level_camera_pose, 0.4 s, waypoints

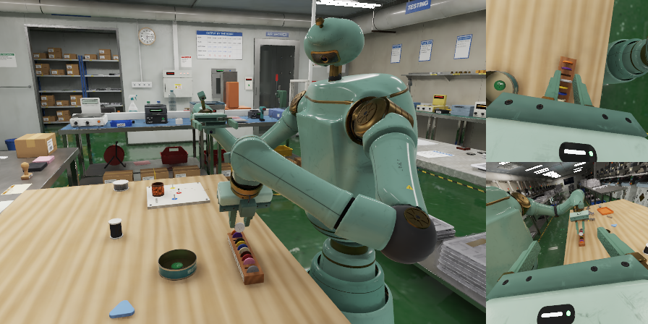R -80 145 1023, 37 7 -93, -93 -1 -37, 110. L -7 322 691, -11 86 49, 97 0 22, 24. Camera 396, 0 25 97, 100 0 0
R480536506537507407407499463110 L498580423489586549597500522024

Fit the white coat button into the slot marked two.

L503579403489586549597500522020
